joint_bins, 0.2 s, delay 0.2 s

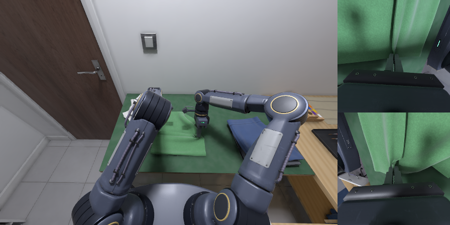R joints 19 49 38 90 -38 85 -53, 423 -171 845, -43 2 -90, 90 -2 -43, 3. L joints -43 67 -52 77 29 84 -96, 456 76 833, -44 1 -90, -90 2 44, 3. Torso joints 451. Base. Head 0 49. Camera 52 -1 1462, 66 0 -75, 0 -100 0

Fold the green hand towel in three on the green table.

128 128 128 127 128 128 128 52 129 128 128 125 128 130 129 59 128 128 128 128 128 128
